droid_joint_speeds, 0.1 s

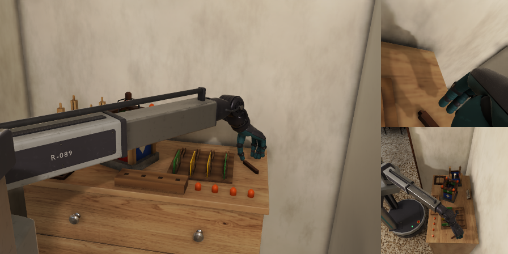R joints 50 90 294 -7 -53 11, 611 -686 991, 0 0 -100, 51 -86 0, 36, tips 15 22 122, 21 73 123, 4 73 123, -13 73 119, -28 75 108. Torso joints 693. Base. Camera -541 -407 1492, 94 -6 -33, -5 -100 3

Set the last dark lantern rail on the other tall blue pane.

[0.01, -0.05, -0.003, 0.04, 0.05, -0.06, 0.63, -0.001, 0.026, 0.000, 0.000, 0.000, 0.000, 0.000, -0.014, 0.000, 0.000, 0.000, 0.000, -0.002, -0.012, -0.001, -0.001, 0.000, 0.000, 0.00]
